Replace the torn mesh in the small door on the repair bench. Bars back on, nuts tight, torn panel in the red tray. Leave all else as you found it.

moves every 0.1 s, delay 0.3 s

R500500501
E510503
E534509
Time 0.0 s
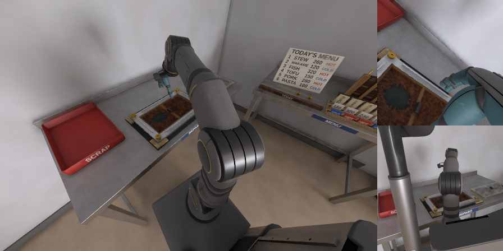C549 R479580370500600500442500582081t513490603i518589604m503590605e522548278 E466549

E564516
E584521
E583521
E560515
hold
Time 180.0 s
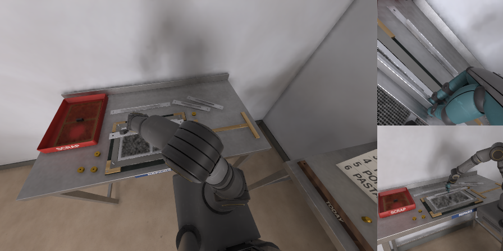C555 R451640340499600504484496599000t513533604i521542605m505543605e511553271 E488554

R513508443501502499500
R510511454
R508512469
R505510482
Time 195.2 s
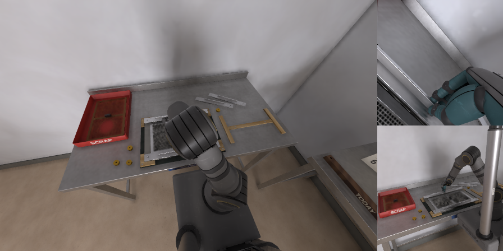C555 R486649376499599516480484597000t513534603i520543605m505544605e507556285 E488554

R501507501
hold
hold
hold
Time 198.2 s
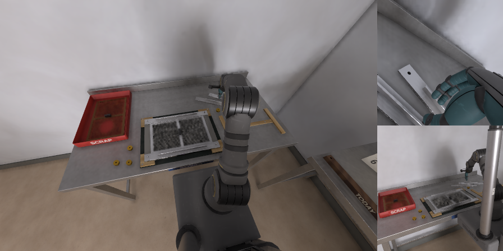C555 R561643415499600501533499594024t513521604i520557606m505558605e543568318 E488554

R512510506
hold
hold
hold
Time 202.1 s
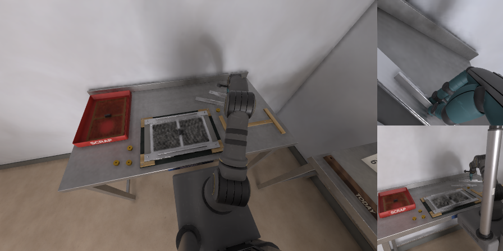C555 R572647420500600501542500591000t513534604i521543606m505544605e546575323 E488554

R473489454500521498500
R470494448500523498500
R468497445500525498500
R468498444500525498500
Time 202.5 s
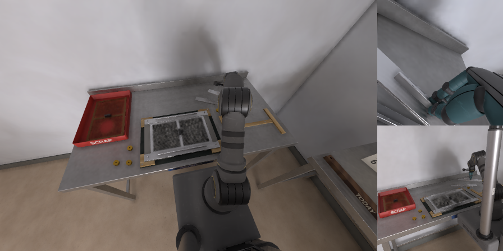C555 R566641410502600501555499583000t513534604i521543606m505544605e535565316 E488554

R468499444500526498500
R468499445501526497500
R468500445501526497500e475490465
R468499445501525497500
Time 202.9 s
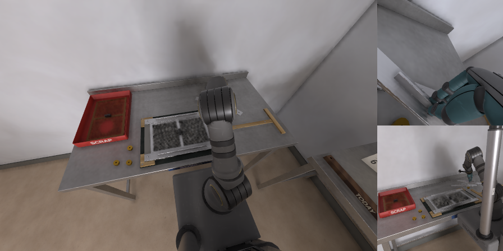C555 R556641392503600501576497565000t513534604i521543606m505544605e521559304 E488554

R468500445501525497500
R469503447501524498500
R471506450501523498500
R476510459500519498500
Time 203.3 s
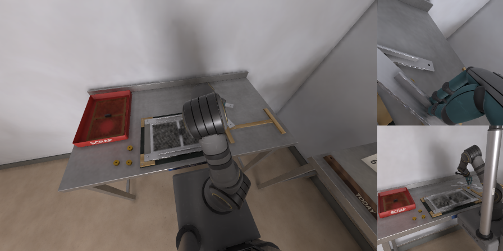C555 R546640374506600501591494541000t513534604i521543606m505544605e514556293 E488554

R482512468500515498500
R489511480
R494509490500505499500
R498505496
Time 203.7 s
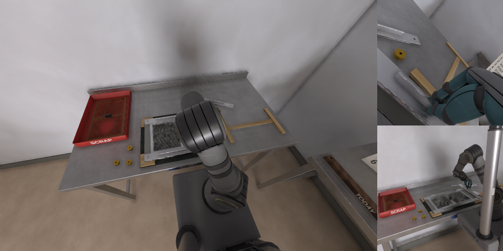C555 R538643360509600501598491520000t513534604i521543606m505544605e511555287 E488554

Ri492476485m498480486
hold
hold
hold
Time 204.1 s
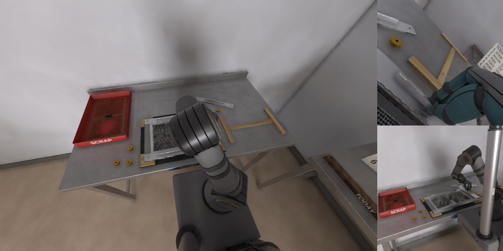C555 R536646357510600501598490516000t513534604i521543606m505544605e509556286 E488554

hold
R501499501500501500500
R501500501
R501500501500502500500
hold
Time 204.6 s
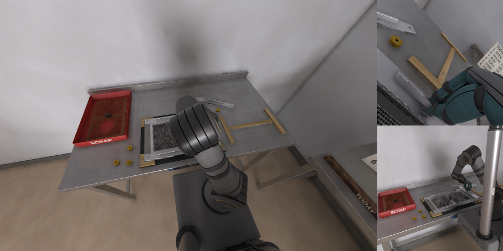C555 R536646357510600501598490516000t513534604i520543606m505544605e509556286 E488554

R501500500
R501501500
R501503500
R500504500
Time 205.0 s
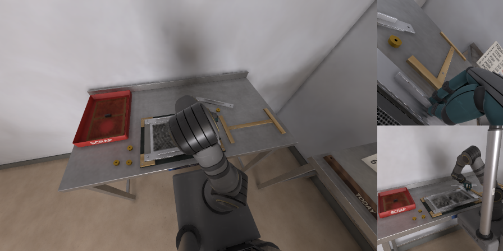C555 R536646357510600501599490514000t513534604i520543606m505544605e509556287 E488554

R500505500
R500505500
hold
hold
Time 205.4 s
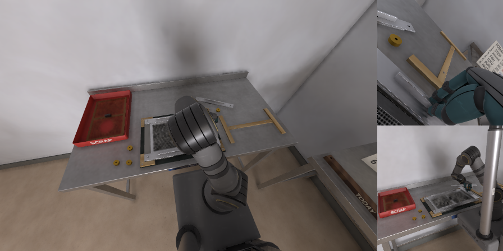C555 R536647357510600500599490514000t513534604i520543606m505544605e508557287 E488554

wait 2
R501500501
R501501501499500500500
R501504501t509541470i492476486
R500506500
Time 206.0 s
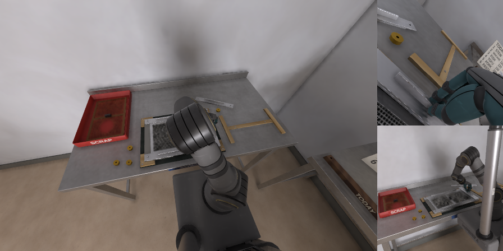C555 R536648357510600500599490514000t513534604i520543606m505544605e507557288 E488554

R501506500499500499500
R501504500
R501502501
hold
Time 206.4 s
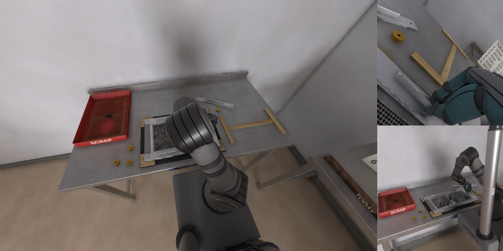C555 R536650357510600499599490514000t513534604i521543606m505544605e506558289 E488554

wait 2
Rt504524489i496487494m499489494
R500499500t500499500i500499500m500499500
R500497500i500501500m500501500
R500495501t500499500i500502500m499502500
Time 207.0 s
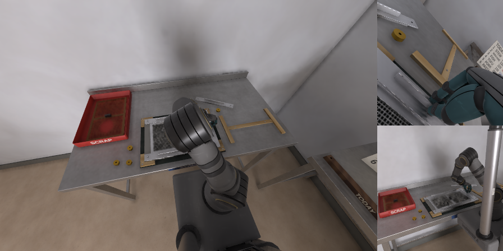C555 R536651357511599499598490514000t513534604i521543606m505544605e506559289 E488554

R502489502500499500500t500499499i500502499m499502499
R503482506500496501500t500499499i501506500m499503499
R507477513499490501500t500493499i501512499m500508500
R511476521498483502500t500488500i500518499m500513501
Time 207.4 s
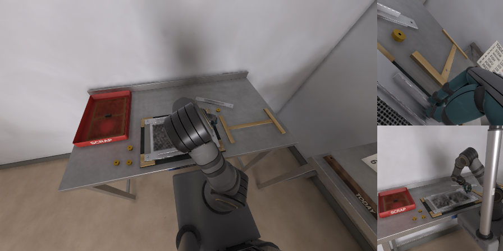C555 R536650357511599499598490514002t513530605i520544606m506546605e506558289 E488554

R516480532498474503500t500484501i500519499m500517501
R520485540498468504500t500486500i499516499m500515500
R523493545498463504500t500491500m500509500
R524499548499461504500t500495500
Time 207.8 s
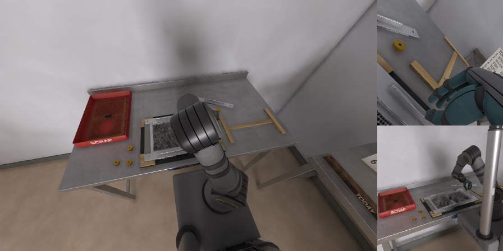C555 R538643362509600499596491526020t513523604i520555606m506556605e512555287 E488554

R524508549499460504500
R524514549500460504500
R523521545500463504500
R520524539501468503500
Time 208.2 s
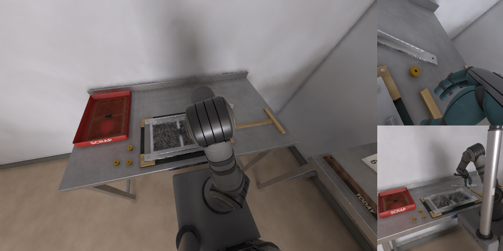C555 R545641376505600499579497562043t513511604i520567605m506567605e519554293 E488554

R516521530501476503500
R511516521502483502500
R506509512501490502500
hold
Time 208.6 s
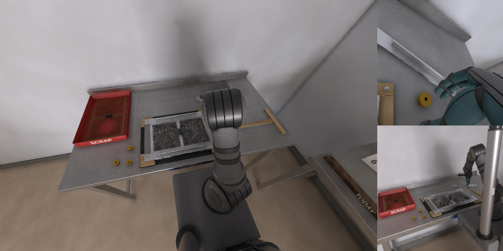C555 R551647390502600499548500588044t513511605i520568605m506567605e529556303 E488554

hold
hold
hold
R501503500t500504500i500497500m500497500
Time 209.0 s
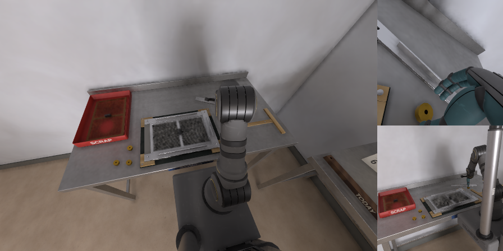C555 R553650394500600500537500593044t513511605i520568605m506567605e534558306 E488554

R501505499t500506500i500495500m500495500
R501509498t500506500m500495500
R501511498t500505500i500495500m500495500
R501513499t500504500i500496500m500495500
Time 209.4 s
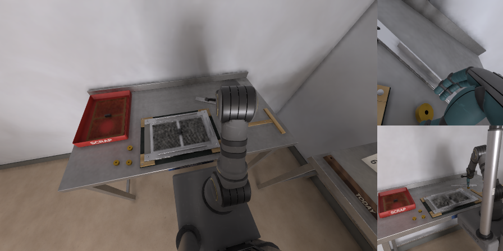C555 R553651394500600500537500593039t513513605i520565605m506565605e534558306 E488554

R501512500t500504500i500496500m500495500
R500510500t500504500i500496500m500495500
R500507500t500504500i500496500m500495500
Rt500505500i500496500m500495500
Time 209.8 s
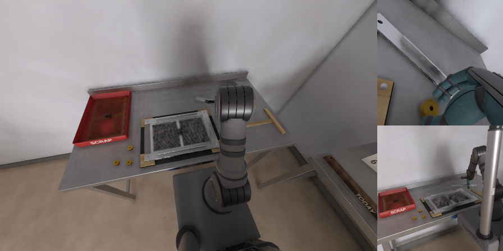C555 R554655393500600500538500593028t513519605i520560605m506559605e534559308 E488554

Rt499500500i500496500m499500500
Ri500496500m500500499
R500500500t500505499i500499500m500497499
R500498500t501511497i500499499m500494498
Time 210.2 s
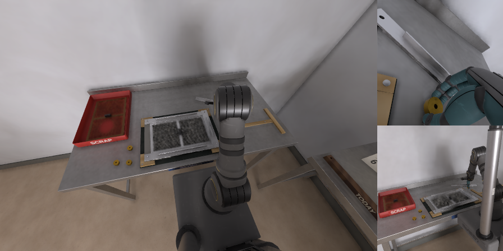C555 R554656393500600500538500593023t513521605i520556605m505556606e533560309 E488554

R500494500i500499499m500495499
R500488500t501510498i500497499m500495499
R500482500500499500500m500494498
R498477500500495500500i499496499
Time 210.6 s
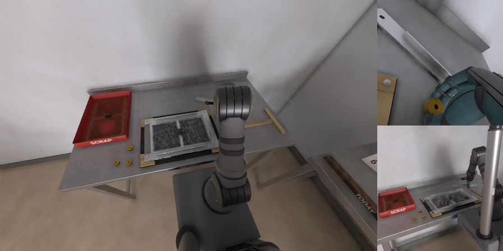C555 R554656393500600500538500593021t513522604i520556605m505556605e533560309 E488554

R497475499500490500500
R493477498500481500500
R490480496500473500500t501511497m499493497
R488483496500466500500t501512497i500495499m499492497
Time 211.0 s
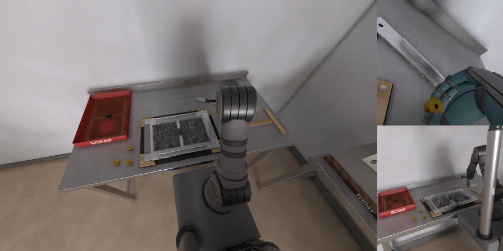C555 R553650393500600500534500594021t513522605i520555605m506556606e536557305 E488554

R486485495500462500500t501513496
R485488495500459500500
R484491495501458501500
R485493496501458501500t501512497
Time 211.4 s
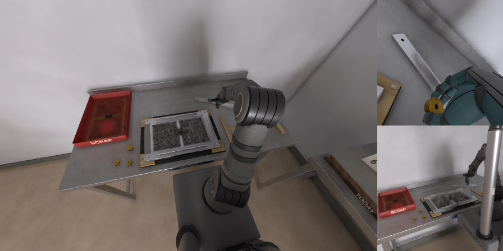C555 R549644392500600499501500600020t513523604i520555605m505555605e549555300 E488554

R485495496501458501500
R485497496501458501500
R484499495500458501500
R484500495500459501500
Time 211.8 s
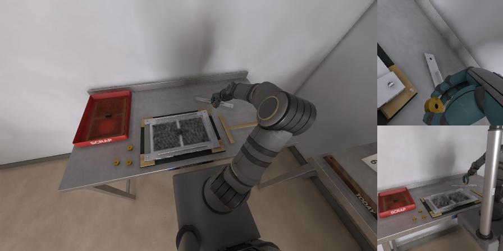C555 R544642390501600500456500590020t514523604i520555605m505555605e563559299 E488554

R484500495500459500500e524530518
R484502495500459500500e518531521
R485503495500459500500e512531524
R485507495500459500500e504530527
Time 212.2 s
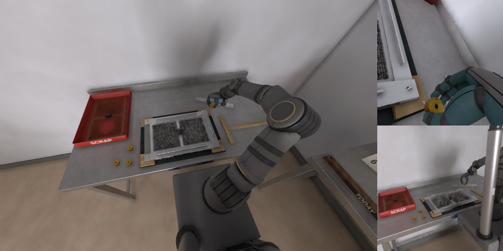C555 R539642388500600501420500560020t514523604i520555605m505555605e573567302 E488554

R485509495500459500500
R486510495500462500500
R487510496499467500500
R490508497499475500500
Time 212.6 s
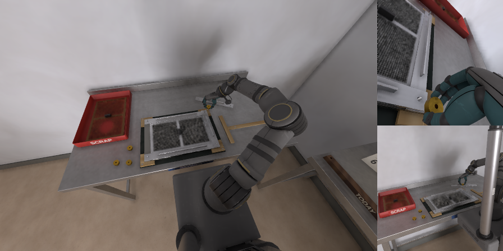C555 R534643387500600501402500518020t514523604i520555605m505555605e576577310 E488554

R493506498500483500500t500510498i499496499m500493498
R496503499500491500500t499508498i499497499m500494498
R499501499500496500500
hold
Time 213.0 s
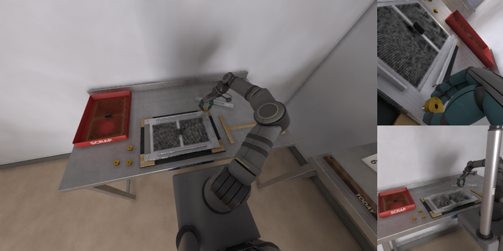C555 R531646385500600500401500486020t514522604i520555605m505555605e573583317 E488554

Rt500509498
hold
hold
R499500500
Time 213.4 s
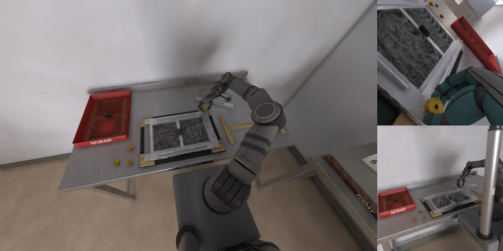C555 R530647385500600500402500482021t513522604i520555605m505555605e573584318 E488554

R499502500
R499504499
R499506499
R500506500
R500505500500503500500
R500503500500522500500
R500501500500545500500
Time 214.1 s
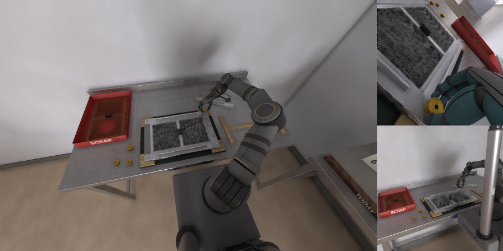C555 R530648385500600500402500482021t513522604i520555605m505555605e573585318 E488554

R500500500500564500500
R500500500500571500500
R500500499500573501500t501511498
R501500500500570501500t501512497m500493497
